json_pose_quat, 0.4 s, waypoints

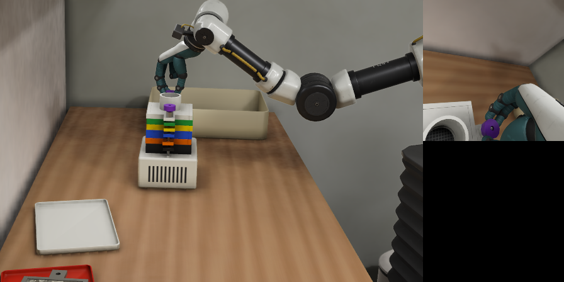R 641 -446 205, 0 1 -100, 64 -77 0, 19, tips 14 31 123, 24 65 125, 6 65 124, -10 40 60, -21 40 55. Base. Camera 948 1263 623, -23 -93 -30, -97 22 5
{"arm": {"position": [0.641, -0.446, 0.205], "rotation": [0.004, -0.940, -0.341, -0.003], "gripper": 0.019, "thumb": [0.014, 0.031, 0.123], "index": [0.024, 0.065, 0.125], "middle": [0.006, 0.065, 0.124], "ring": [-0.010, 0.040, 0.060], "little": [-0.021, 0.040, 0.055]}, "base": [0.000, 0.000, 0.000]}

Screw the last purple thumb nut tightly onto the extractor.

{"arm": {"position": [0.642, -0.445, 0.206], "rotation": [0.000, -0.999, -0.044, -0.001], "gripper": 0.021, "thumb": [0.014, 0.029, 0.124], "index": [0.024, 0.068, 0.125], "middle": [0.006, 0.067, 0.125], "ring": [-0.010, 0.040, 0.061]}}
